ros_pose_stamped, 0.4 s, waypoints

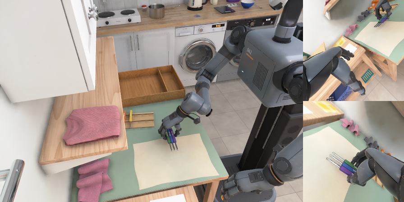R 510 35 882, -1 -1 -100, 100 -1 -1, 38, tips 17 21 123, 26 75 124, 6 75 124, -14 43 56. L 341 399 962, 0 -1 -100, -97 24 0, 96, tips 17 13 122, 29 -106 123, 6 -107 125, -18 -107 121. Base. Camera 681 720 1699, -9 -76 -64, -99 16 -5
right_pose: {position: {x: 0.5099, y: 0.0352, z: 0.8817}, orientation: {x: -0.710, y: -0.705, z: 0.005, w: 0.000}}
right_gripper: {position: 0.0376}
right_thumb: {thumb_x: 0.0166, thumb_y: 0.0209, thumb_z: 0.1235}
right_index: {index_x: 0.0261, index_y: 0.0748, index_z: 0.1243}
right_middle: {middle_x: 0.0056, middle_y: 0.0752, middle_z: 0.1245}
right_ring: {ring_x: -0.0135, ring_y: 0.0425, ring_z: 0.0562}
left_pose: {position: {x: 0.3408, y: 0.3991, z: 0.9616}, orientation: {x: 0.617, y: -0.787, z: 0.002, w: 0.003}}
left_gripper: {position: 0.0960}
left_thumb: {thumb_x: 0.0169, thumb_y: 0.0126, thumb_z: 0.1220}
left_index: {index_x: 0.0291, index_y: -0.1060, index_z: 0.1235}
left_middle: {middle_x: 0.0056, middle_y: -0.1069, middle_z: 0.1246}
left_ring: {ring_x: -0.0180, ring_y: -0.1070, ring_z: 0.1210}
base: {forward: 0.0000, left: 0.0000, turn_left: 0.000}

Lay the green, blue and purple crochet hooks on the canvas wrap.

right_pose: {position: {x: 0.4875, y: 0.0807, z: 0.8746}, orientation: {x: -0.701, y: -0.713, z: 0.003, w: 0.002}}
right_gripper: {position: 0.0231}
right_thumb: {thumb_x: 0.0177, thumb_y: 0.0309, thumb_z: 0.1217}
right_index: {index_x: 0.0261, index_y: 0.0698, index_z: 0.1242}
right_middle: {middle_x: 0.0056, middle_y: 0.0703, middle_z: 0.1233}
right_ring: {ring_x: -0.0134, ring_y: 0.0426, ring_z: 0.0562}
left_pose: {position: {x: 0.3407, y: 0.3992, z: 0.9615}, orientation: {x: 0.617, y: -0.787, z: 0.002, w: 0.003}}
